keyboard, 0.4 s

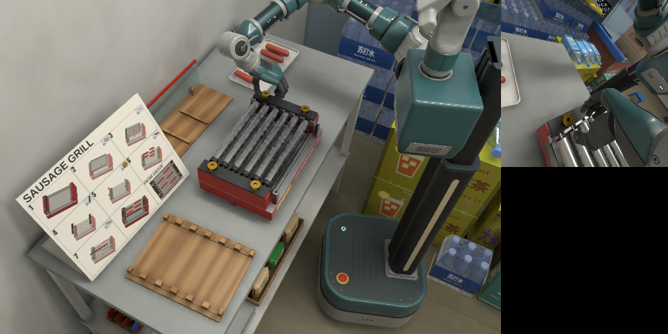R 63 1043 1097, 0 100 -1, 99 0 12, 37, tips 15 21 124, 21 73 126, 4 73 125, -12 73 121, -28 75 109. Base. Camera 1196, 1 79 61, 100 -1 0

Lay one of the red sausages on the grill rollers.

> a3 w12 q8 x1
